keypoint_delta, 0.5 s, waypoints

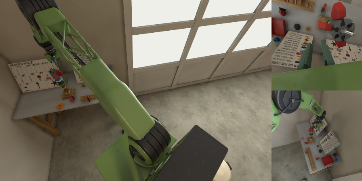R -646 738 814, 5 100 -5, -76 0 -65, 28. Base. Camera 1066, 0 80 60, 100 0 0

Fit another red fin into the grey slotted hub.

R665599546534487432512487449 B500500500
